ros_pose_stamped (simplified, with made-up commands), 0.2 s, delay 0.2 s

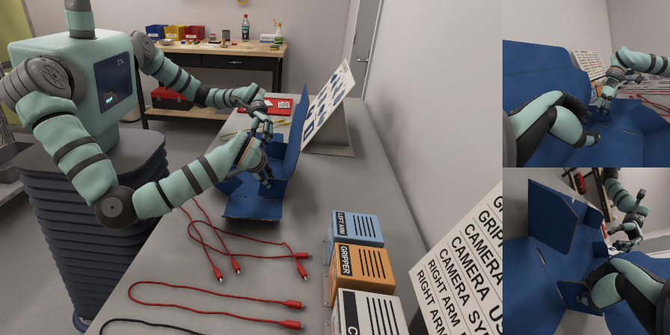R 542 -95 56, 41 9 -91, -7 100 7, 0, tips 11 32 104, 18 42 105, 2 42 104. L 495 41 117, -18 -66 -73, -76 56 -33, 23, tips 12 -21 105, 18 -58 105, 3 -55 105. Base. Camera 584 -822 532, -11 86 -50, 99 13 1
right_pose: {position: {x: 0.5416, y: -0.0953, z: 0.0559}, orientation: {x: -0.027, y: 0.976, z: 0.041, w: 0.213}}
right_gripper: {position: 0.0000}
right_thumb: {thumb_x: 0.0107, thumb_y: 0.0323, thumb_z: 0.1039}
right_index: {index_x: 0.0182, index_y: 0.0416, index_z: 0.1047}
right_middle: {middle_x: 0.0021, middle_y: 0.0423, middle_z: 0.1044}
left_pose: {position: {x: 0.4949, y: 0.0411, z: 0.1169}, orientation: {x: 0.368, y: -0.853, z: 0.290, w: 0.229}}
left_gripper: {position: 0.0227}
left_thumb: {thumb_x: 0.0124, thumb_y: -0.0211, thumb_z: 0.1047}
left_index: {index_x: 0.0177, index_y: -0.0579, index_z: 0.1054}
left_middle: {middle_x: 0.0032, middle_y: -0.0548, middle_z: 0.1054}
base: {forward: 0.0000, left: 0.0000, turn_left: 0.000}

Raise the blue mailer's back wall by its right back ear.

right_pose: {position: {x: 0.5419, y: -0.0955, z: 0.0509}, orientation: {x: -0.027, y: 0.977, z: 0.040, w: 0.209}}
right_thumb: {thumb_x: 0.0187, thumb_y: 0.0583, thumb_z: 0.0919}
right_index: {index_x: 0.0158, index_y: 0.0269, index_z: 0.0967}
right_middle: {middle_x: 0.0038, middle_y: 0.0344, middle_z: 0.1004}
left_pose: {position: {x: 0.4494, y: 0.0998, z: 0.1232}, orientation: {x: 0.477, y: -0.685, z: 0.430, w: 0.344}}
left_gripper: {position: 0.0038}
left_thumb: {thumb_x: 0.0135, thumb_y: -0.0346, thumb_z: 0.1017}
left_index: {index_x: 0.0177, index_y: -0.0468, index_z: 0.1035}
left_middle: {middle_x: 0.0032, middle_y: -0.0482, middle_z: 0.1035}
base: {forward: 0.0000, left: 0.0001, turn_left: 0.000}
